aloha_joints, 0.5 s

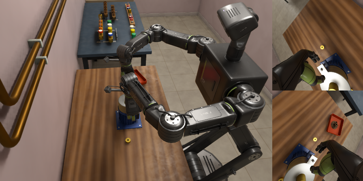R joints 86 49 -86 97 -88 95 -43, 470 -211 958, -9 60 -79, -6 -80 -60, 55, tips 16 11 124, 24 81 126, 6 82 125, -10 40 66, -21 39 59. L joints 88 13 -89 83 93 -93 160, 470 -30 959, -8 -60 -79, 6 -80 60, 54, tips 16 -12 124, 24 -81 125, 6 -81 125, -10 -40 66, -22 -39 60. Torso joints 431. Base. Camera 552 734 1772, -11 -74 -66, -99 13 2
[1.531, 0.231, -1.545, 1.445, 1.627, -1.618, 2.788, 0.56, 0.016, -0.012, 0.124, 0.024, -0.081, 0.125, 0.006, -0.081, 0.125, -0.010, -0.040, 0.066, -0.022, -0.039, 0.060, 1.497, 0.856, -1.502, 1.687, -1.540, 1.659, -0.750, 0.57, 0.016, 0.011, 0.124, 0.024, 0.081, 0.126, 0.006, 0.082, 0.125, -0.010, 0.040, 0.066, -0.021, 0.039, 0.059, 0.431, 0.000, 0.000, 0.000]

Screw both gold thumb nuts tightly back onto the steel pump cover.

[1.569, 0.324, -1.565, 1.516, 1.572, -1.651, 2.584, 0.56, 0.015, -0.012, 0.124, 0.024, -0.081, 0.125, 0.006, -0.081, 0.125, -0.010, -0.041, 0.066, -0.021, -0.040, 0.059, 1.521, 0.948, -1.503, 1.714, -1.620, 1.666, -1.000, 0.57, 0.015, 0.012, 0.124, 0.024, 0.081, 0.126, 0.006, 0.082, 0.125, -0.010, 0.040, 0.067, -0.021, 0.039, 0.059, 0.431, 0.000, 0.000, 0.000]
